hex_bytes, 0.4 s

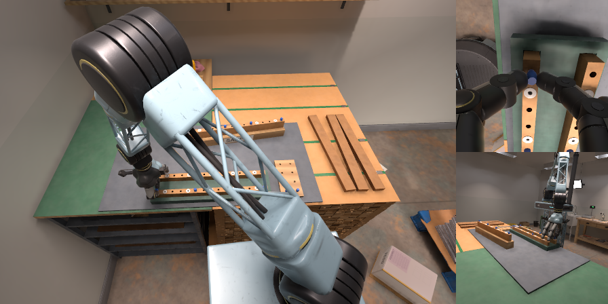R -304 842 442, -1 100 0, -4 0 100, 8, tips 0 -17 176, 30 96 176, 0 14 178, -30 94 176. Camera 939, 0 80 60, 100 0 0

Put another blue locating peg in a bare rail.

7FF7F08A6800800800FFF8008C67868007F480E8006D672A8007F67FE
